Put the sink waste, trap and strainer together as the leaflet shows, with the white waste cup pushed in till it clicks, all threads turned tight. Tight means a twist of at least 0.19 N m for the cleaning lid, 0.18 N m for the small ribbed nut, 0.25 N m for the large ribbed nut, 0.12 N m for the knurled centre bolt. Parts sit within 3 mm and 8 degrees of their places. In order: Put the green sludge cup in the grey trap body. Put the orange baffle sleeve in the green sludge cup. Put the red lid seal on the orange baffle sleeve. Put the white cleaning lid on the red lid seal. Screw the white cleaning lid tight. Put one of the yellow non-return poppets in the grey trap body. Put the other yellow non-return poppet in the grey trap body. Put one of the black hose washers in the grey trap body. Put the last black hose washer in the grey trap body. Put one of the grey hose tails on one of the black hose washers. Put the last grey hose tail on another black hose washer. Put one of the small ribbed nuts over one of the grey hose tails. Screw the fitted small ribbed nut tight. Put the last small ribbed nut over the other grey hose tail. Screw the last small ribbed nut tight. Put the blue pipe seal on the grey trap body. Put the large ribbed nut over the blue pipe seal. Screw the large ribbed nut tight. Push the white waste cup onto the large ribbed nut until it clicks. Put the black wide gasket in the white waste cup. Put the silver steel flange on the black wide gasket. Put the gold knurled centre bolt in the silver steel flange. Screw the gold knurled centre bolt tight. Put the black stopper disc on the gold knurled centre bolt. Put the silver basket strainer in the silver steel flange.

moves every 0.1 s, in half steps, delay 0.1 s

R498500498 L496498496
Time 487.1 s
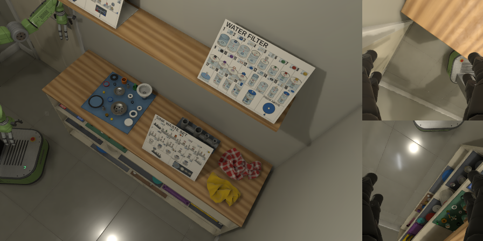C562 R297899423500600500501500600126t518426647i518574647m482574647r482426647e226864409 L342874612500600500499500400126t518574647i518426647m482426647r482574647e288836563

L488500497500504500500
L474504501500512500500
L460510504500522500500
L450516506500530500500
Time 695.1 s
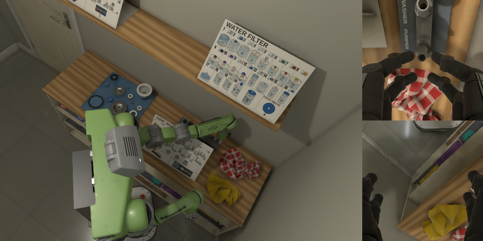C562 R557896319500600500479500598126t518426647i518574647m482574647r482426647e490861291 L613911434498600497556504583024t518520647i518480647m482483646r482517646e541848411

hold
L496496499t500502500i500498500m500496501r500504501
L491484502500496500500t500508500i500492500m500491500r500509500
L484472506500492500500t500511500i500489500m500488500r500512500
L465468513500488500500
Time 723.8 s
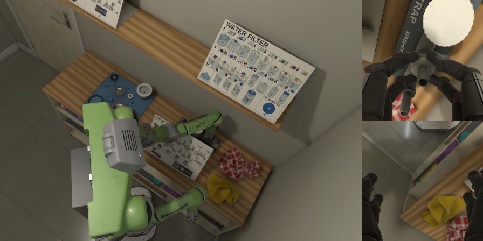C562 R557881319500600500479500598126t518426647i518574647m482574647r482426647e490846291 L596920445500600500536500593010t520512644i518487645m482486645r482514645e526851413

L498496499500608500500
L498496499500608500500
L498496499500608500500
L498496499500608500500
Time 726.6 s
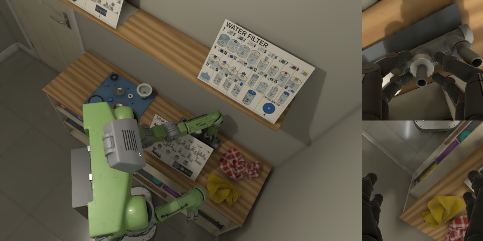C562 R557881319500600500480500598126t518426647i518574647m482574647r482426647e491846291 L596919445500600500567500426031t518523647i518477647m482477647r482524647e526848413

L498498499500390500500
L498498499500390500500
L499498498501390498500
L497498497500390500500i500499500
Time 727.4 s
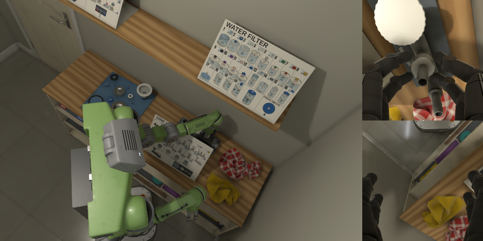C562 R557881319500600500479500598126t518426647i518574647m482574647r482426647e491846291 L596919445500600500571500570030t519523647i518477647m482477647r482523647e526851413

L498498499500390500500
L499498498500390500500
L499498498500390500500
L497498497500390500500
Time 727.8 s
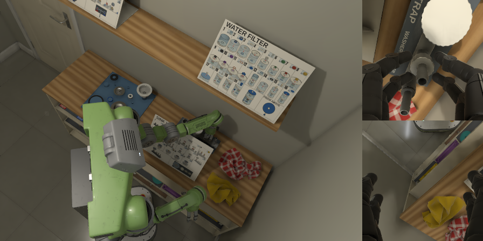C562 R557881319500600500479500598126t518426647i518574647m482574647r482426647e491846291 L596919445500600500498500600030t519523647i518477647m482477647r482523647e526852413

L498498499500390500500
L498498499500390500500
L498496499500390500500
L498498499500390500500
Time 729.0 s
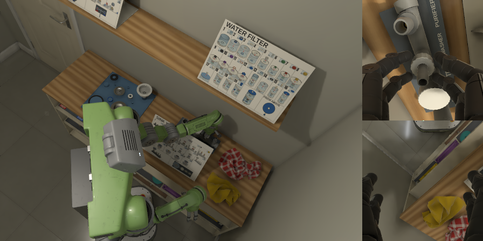C562 R557881319500600500479500598126t518426647i518574647m482574647r482426647e491846291 L596919445500600500427500432030t519523647i518477647m482477647r482523647e525854413

L499498498500496500500
hold
hold
L498498499500504500500t500497500i500503500m500503500r500497500
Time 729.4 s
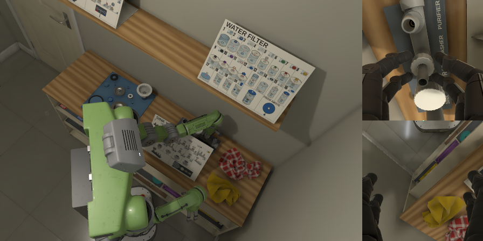C562 R557881319500600500479500598126t518426647i518574647m482574647r482426647e491846291 L596919445500600500429500430030t519523647i518477647m482477647r482523647e526853413

L498498499500508500500t500495500i500505500m500505500r500495500
L498498499500520500500t500495500i500505500m500505500
L496498499500536500500t500495500i500505500m500505500r500495500
L496498499500560500500t500495500i500505500m500505500r500495500
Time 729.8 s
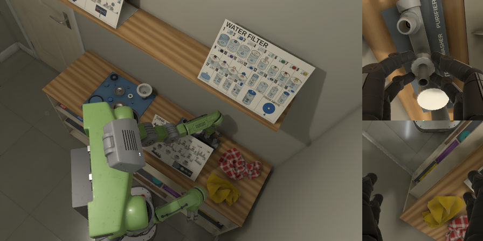C562 R557881319500600500479500598126t518426647i518574647m482574647r482426647e491846291 L596919446500600500421500438021t519518647i518481647m482481647r482519647e526853413

L499498498500578500500t500495500i500505500m500506500r500495500
L499498498500568500500t500499499i500502499m500502499r500498499
L498498499500548500500t500492497i500513495m500512495r500487495
L498498499500538500500t500484493i500523489m500523489r500477489
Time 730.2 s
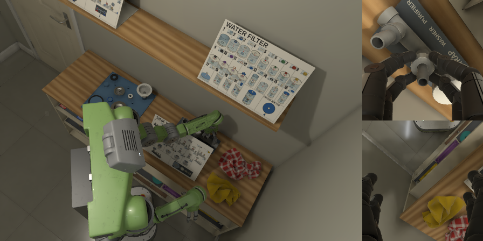C562 R557881319500600500479500598126t518426647i518574647m482574647r482426647e491846291 L596919445500600500402500482017t519516647i518483647m482484647r482517647e526853413

L498498499500536500500m500522490
L499498498500536500500t499487494m500519491
L497496497500542500500m500518491
L497496497500566500500
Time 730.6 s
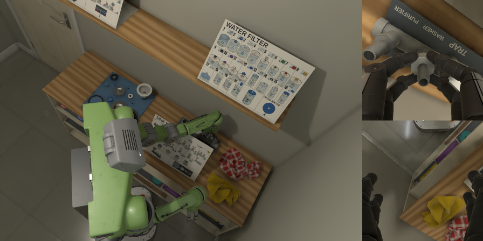C562 R557881319500600500479500598126t518426647i518574647m482574647r482426647e490846291 L596919446500600500401500514011t520512646i518485646m482488645r482513645e526853413

L497496497500594500500t498487494i500522490m500519491r500480491
L497496497500608500500t498485493i500525488m500522489r500477489
L497496497500610500500t498483491i500527486m500525487r500475487
L496496499500610500500t498482491i500529485m500526486r500473486
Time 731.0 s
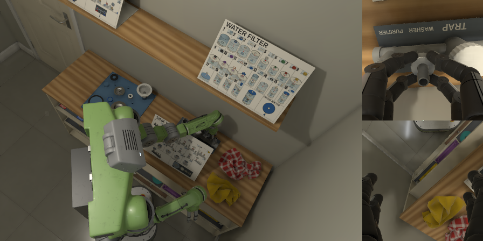C562 R557881319500600500479500598126t518426647i518574647m482574647r482426647e490846291 L596919445500600500436500577011t520512646i518485646m482488645r482513645e526852413

L496496499500604500500
L496496499500580500500
L496496499500552500500
L496496499500540500500
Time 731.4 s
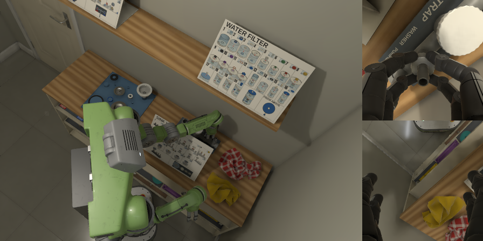C562 R557881319500600500480500598126t518426647i518574647m482574647r482426647e490846291 L596920445500600500491500600010t520511645i518486646m482488645r482513645e526852413

L496496499500536500500
L496496499502536501500
L496496499502536501500
L496496499500536500500
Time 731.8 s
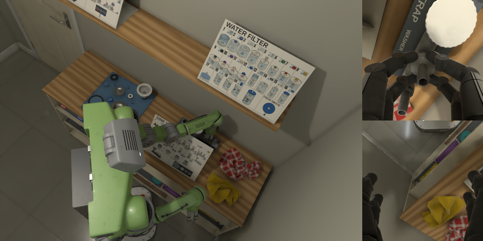C562 R557881319500600500479500598126t518426647i518574647m482574647r482426647e490846291 L596920445500600500518500598010t520512645i518486646m482488645r482513645e525852413

L496496499500536500500
L498496499500536500500
L498496501500536500500
L498496501500536500500t498485492i500525487m500523488r500477488
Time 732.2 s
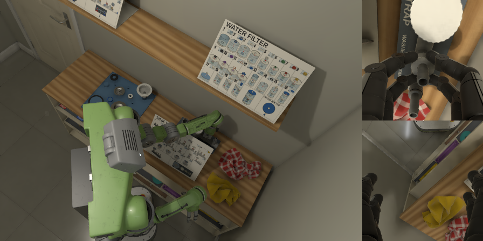C562 R557881319500600500479500598126t518426647i518574647m482574647r482426647e490846291 L596920445500600500544500590010t521511645i518486646m482488645r482513645e526851413

L498496501502540501500t498488494i500521490m500519491r500480491
L498496501502566501500t498486493i500524488m500522489r500478489
L498496501500594500500t498484492i500527486m500525487r500475487
L498496501500606500500t498483491i500529485m500526486r500474486
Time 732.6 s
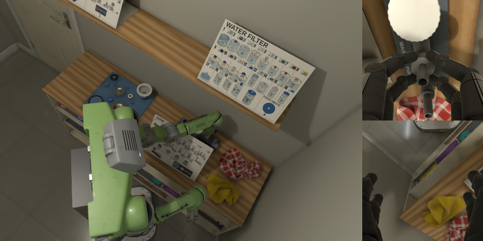C562 R557881319500600500479500598126t518426647i518574647m482574647r482426647e490846291 L596920445500600500580500560010t521512645i518486646m482488645r482513645e526850413

L498496501501610498500
L498496501501610498500
L498496499502608501500
L500496500502592501500
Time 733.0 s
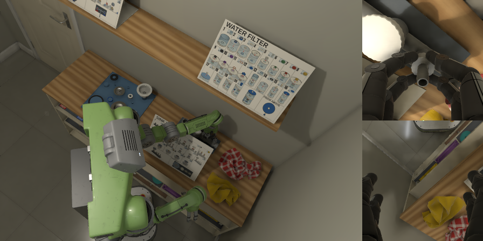C562 R557881319500600500479500598126t518426647i518574647m482574647r482426647e490846291 L596920445500600499600500493010t521511645i518486646m482488645r482513645e526849413

L500496500501576498500
L500496500501562498500
L500496500500552500500
L500494500500550500500
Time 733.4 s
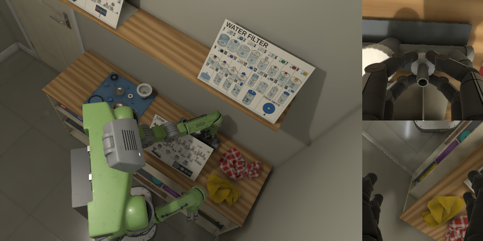C562 R557881319500600500479500598126t518426647i518574647m482574647r482426647e491846291 L595920445500600500582500443010t521511645i518486646m482489645r482513645e526848413

L500494500501546498500
L500494500501534498500
L500494500501524498500
L500494500501518498500
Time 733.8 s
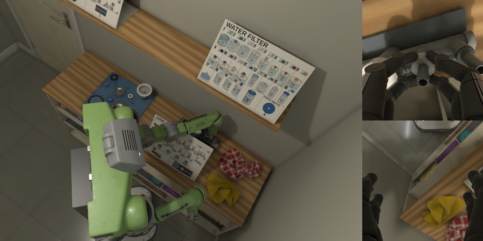C562 R557881319500600500479500598126t518426647i518574647m482574647r482426647e491846291 L595920445500600500561500421010t521511645i518486646m482490645r482513645e526848413

L499498498500492500500
hold
hold
hold
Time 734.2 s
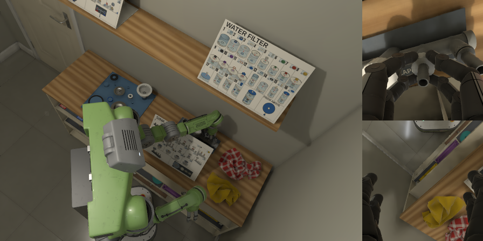C562 R557881319500600500479500598126t518426647i518574647m482574647r482426647e491846291 L595920445500600500563500423009t521511645i518486646m482490645r482513645e526848413

hold
L499498498500498500500t498486493i500525487m500521488r500477488
L499496498t498496497i500512494m500509495r500489495
L499490498t499507500i500497499m500493500r500505500
L499484498t499511502i500491501m500488502r500510502
L499472498t498511502i500491501m500487502r500511502
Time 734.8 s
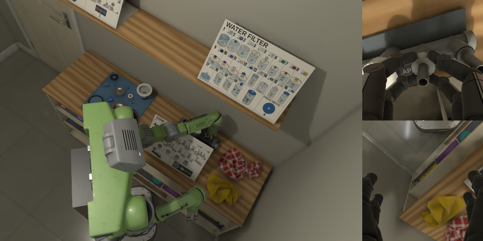C562 R557881319500600500479500598126t518426647i518574647m482574647r482426647e491846291 L595919445499600500564500423016t521515645i518483646m482487645r482515645e526848413

L496468499501502498500t497508501i500492501m500489501r500510501
L496480499t498502500i500497500m500496500r500504500
Li500500501r500500499
Li500501500m500502500r500498500
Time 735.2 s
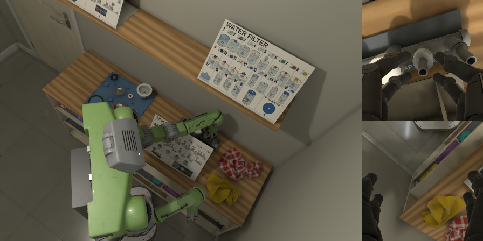C562 R557881319500600500479500598126t518426647i518574647m482574647r482426647e491846291 L595914445500600500563500423032t518524646i518476647m482475647r482524647e525847413

Li500501500
hold
L497498497
L495490496
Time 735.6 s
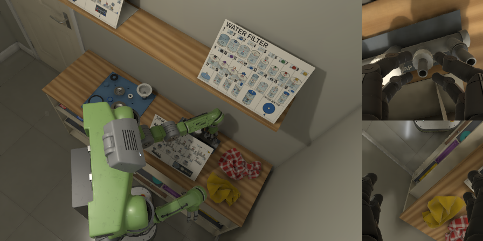C562 R557881319500600500479500598126t518426647i518574647m482574647r482426647e491846291 L596915445500600500563500423031t518523646i518477647m482477646r482523647e525847413

L496476499500498500500
L490462506500496500500
L476454512500494500500
L452456524500494500500
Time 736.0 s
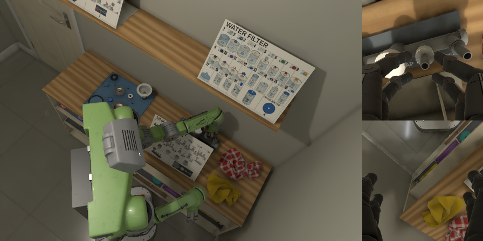C562 R557881319500600500479500598126t518426647i518574647m482574647r482426647e490846291 L594909446500600500565500424031t518523646i518477647m482477646r482523647e525846413

L429464539499492502500
L412476549499490502500
L407482553499490502500
L405488553499490502500
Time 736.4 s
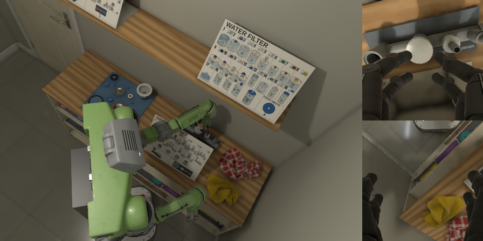C562 R557881319500600500479500598126t518426647i518574647m482574647r482426647e491846291 L577902456501600500570499429031t518523646i518477647m482477646r482523647e512849414

L405492553499490502500
L405494553501490502500
L405494553501490502500
L405496553499490502500
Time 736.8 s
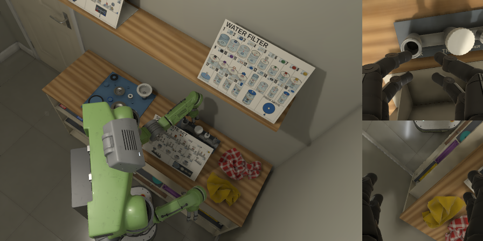C562 R557881319500600500479500598126t518426647i518574647m482574647r482426647e491846291 L557901468501600500575500434031t518523646i518477647m482477646r482523647e501851416

L405496553499490502500
L405496553499490502500
L405498553499488502500
L407500551501488502500
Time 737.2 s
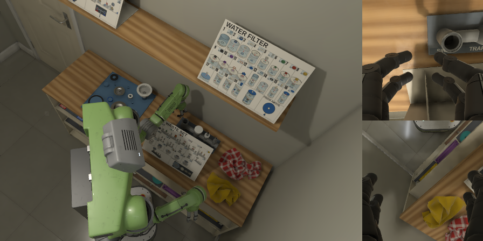C562 R557881319500600500479500598126t518426647i518574647m482574647r482426647e491846291 L540900478501600500579499439031t518523646i518477647m482477646r482523647e494851417

L407502551501490502500
L407504551502490501500
L408504549500490500500
L415504545499492502500
